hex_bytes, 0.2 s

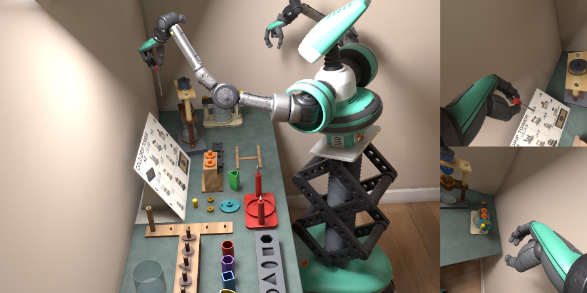R 192 821 2101, 1 100 -1, -80 1 61, 29, tips 15 25 124, 24 69 125, 6 69 125, -10 41 66, -22 39 59. L -300 712 1692, 0 100 -1, 83 0 -56, 7, tips 15 -36 124, 24 -59 126, 7 -56 124, -10 -43 56, -22 -42 51. Base. Camera 1226, -4 54 84, 100 8 0

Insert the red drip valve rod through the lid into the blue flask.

800800800800800800B2B800800800800800800800800800800800800800800800800800800800800800FFF8008008008008008008008008008008008008008008007CA7696B5
